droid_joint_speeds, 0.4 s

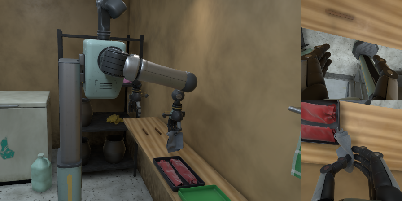R joints 78 4 -95 79 -82 -11 64, 495 35 154, 0 0 -100, -18 98 0, 4, tips 0 -9 143, 23 8 145, 0 12 146, -23 9 145. L joints 99 83 -119 129 -72 -12 -128, 338 387 186, 1 -1 -100, 14 -99 1, 110, tips 0 65 145, 23 -63 147, 0 -63 147, -23 -63 147. Torso joints 931. Base. Camera -122 -1311 691, 31 92 -23, 95 -30 6

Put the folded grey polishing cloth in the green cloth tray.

[0.15, 0.14, -0.17, 0.21, 0.12, 0.15, -0.09, 1.00, 0.000, 0.000, 0.000, 0.000, 0.000, 0.000, 0.000, 0.000, 0.000, 0.000, 0.000, 0.000, 0.00, 0.00, 0.00, 0.00, 0.00, 0.00, 0.01, 0.13, 0.000, 0.000, 0.000, 0.000, 0.000, 0.000, 0.000, 0.000, 0.000, 0.000, 0.000, 0.000, 0.000, 0.000, 0.000, 0.000]
